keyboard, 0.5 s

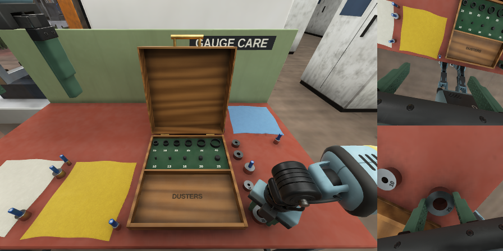R 227 500 146, 0 100 1, 70 1 -71, 47. L -231 93 190, 0 100 0, 100 0 0, 110. Base. Head 0 41. Camera 517, 0 66 75, 100 0 0

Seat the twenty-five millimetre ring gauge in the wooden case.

R> r21 x10
